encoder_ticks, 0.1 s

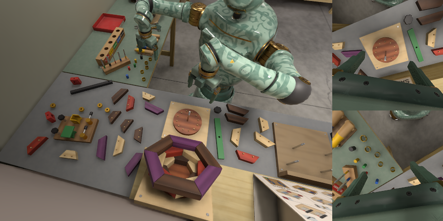R joints 107 61 -75 116 148 -133 95, 458 -288 155, 0 0 -100, -18 98 0, 110. L joints 126 33 -86 98 156 -128 116, 497 137 236, 1 0 -100, -4 100 0, 110. Torso joints 211. Base. Camera 882 345 790, -33 -38 -87, -74 67 -1
3269,2747,1191,3372,3733,538,3125,110,3479,2421,1067,3161,3820,593,3366,110,211,0,0,2048

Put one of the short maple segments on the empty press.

3233,2683,1219,3330,3716,520,2982,110,3479,2421,1067,3161,3820,593,3366,110,211,0,0,2048
